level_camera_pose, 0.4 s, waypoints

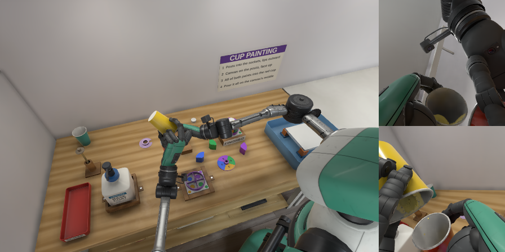R -91 632 505, -73 50 -46, -54 -1 84, 53, tips 15 11 125, 23 80 126, 6 78 125, -10 43 55, -22 42 51. L -93 519 497, -43 -32 85, -73 68 -11, 52, tips 15 -12 124, 24 -78 125, 7 -79 125, -10 -43 56, -22 -42 50. Base. Camera 848, -2 72 69, 100 3 0
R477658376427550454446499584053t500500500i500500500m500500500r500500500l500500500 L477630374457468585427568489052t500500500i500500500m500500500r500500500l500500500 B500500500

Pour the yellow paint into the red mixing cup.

R477658376426550455447498585039t500509499i500496499m500496500 L477630374458467584426566489038t500490499i500504500m500506499
